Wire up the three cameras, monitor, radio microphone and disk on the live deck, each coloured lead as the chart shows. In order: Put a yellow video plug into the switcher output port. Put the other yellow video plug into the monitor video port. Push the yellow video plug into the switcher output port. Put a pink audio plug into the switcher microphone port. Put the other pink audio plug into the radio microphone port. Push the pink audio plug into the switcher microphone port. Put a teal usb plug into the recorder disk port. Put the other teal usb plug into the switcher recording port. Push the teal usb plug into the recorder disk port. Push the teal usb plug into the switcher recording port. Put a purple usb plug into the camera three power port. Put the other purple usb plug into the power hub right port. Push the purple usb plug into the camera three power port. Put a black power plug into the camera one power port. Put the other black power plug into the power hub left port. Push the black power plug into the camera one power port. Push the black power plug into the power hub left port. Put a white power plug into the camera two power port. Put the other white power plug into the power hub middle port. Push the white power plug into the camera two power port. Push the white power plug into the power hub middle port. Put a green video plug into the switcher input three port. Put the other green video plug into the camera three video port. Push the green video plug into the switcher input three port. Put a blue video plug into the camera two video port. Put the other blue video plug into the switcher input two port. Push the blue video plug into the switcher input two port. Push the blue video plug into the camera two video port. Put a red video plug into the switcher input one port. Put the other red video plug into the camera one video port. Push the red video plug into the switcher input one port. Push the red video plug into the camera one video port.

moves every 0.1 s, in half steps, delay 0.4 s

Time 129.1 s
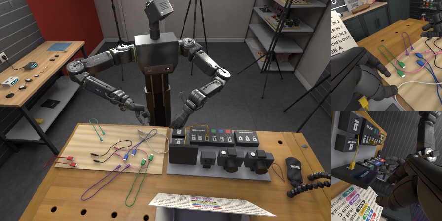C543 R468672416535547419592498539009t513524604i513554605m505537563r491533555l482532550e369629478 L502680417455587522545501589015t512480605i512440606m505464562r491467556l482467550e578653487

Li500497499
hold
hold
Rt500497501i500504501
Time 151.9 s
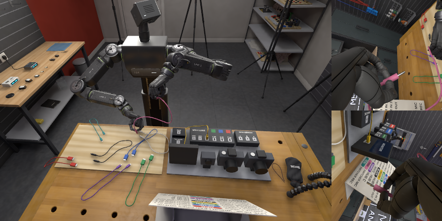C543 R456685412503542409599487497001t514527591i516545592m506538552r492535547l482535542e362662482 L488636416505588454592514536001t516472590i516457592m506462552r491464547l481465543e570628467

R574454503504498484500 L640544483486516468500t500491496i501508495
R560460502502498486500 L620538485488514474500t500494498i500506497
R542470500502498490500 L588528489492510480500i501506496
R522482500 L550516494
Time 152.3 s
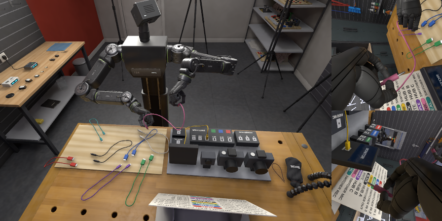C543 R473676412509545411597475498001t514527591i516545592m506538552r492535547l482535542e374663473 L516645412522578441596494527001t516472590i516457592m506462552r491464547l481465543e584630487

R508490502
hold
Lt502493497
hold
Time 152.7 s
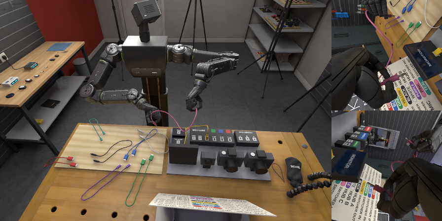C543 R481671412513546412595470498001t514527591i516545592m506538552r492535547l482535542e381663469 L533650409526572435596484521002t515473591i518457592m506462552r491464547l481465543e589630497

hold
hold
L496498502
R494498502
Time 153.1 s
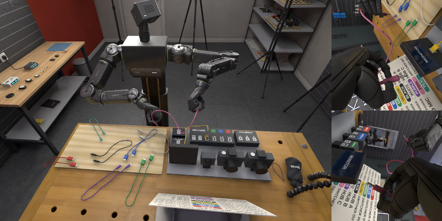C543 R481670412513546412595469498001t514527591i516545592m506538552r492535547l482535542e381663469 L533651409527571435596483521002t514473591i519457592m506462552r491464547l481465543e589630497

hold
hold
R498498504 L496498504
hold
hold
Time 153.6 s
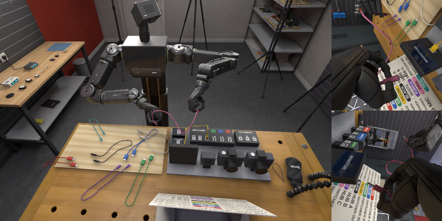C543 R481670412513546412595469498001t514527591i516545592m506538552r492535547l482535542e381663469 L533651409527571435596483521002t515473591i519457592m506462552r491464547l481465543e589630497

B499501500
B492505500
B480514501
L502496508 B468521501
B465524502
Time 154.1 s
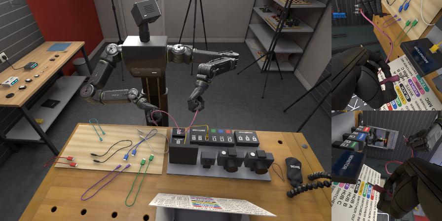C543 R481670412513546412595469498001t514527591i516545592m506538552r492535547l482535542e381663469 L533651409527571435596483521002t515473591i519457592m506462552r491464547l481465543e589630497

L510496512498500502500 B470520502
B482512501
L488504486
hold
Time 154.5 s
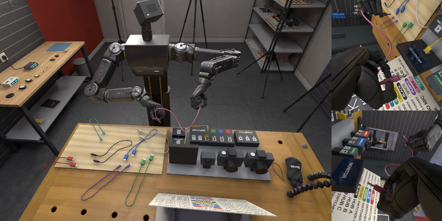C543 R490670423514546412595469499001t514527591i516545592m506538552r492535547l482535542e389664479 L541650420527571435596483521002t515473591i519457592m506462552r491464547l481465543e597630508

hold
hold
hold
hold
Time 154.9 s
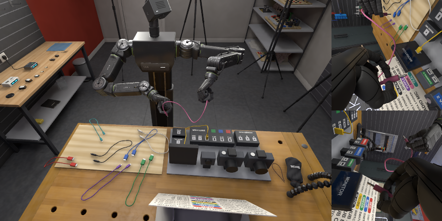C543 R493670427514546412595469499001t514527591i516545592m506538552r492535547l482535542e392663484 L545651424527571435596483522002t515473591i519457592m506462552r491464547l481465543e600630511

R500498504
hold
hold
hold
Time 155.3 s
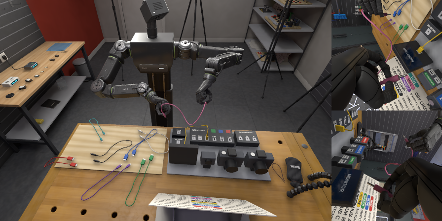C543 R494670427514546412595469499001t514527591i516545592m506538552r492535547l482535542e393663483 L546650424527571435596483522002t515473591i519457592m506462552r491464547l481465543e600630512

hold
hold
hold
hold
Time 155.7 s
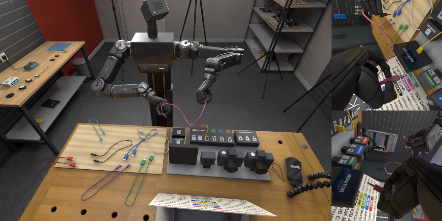C543 R493670426514546412595469499001t514527591i516545592m506538552r492535547l482535542e393663483 L545651423527571435596483522002t515473591i519457592m506462552r491464547l481465543e600630512

hold
R512524492498498508500 L492502500500500498500
R530552482496496516500 L488506498500500494500
R554588470492492528500 L482510496500500492500
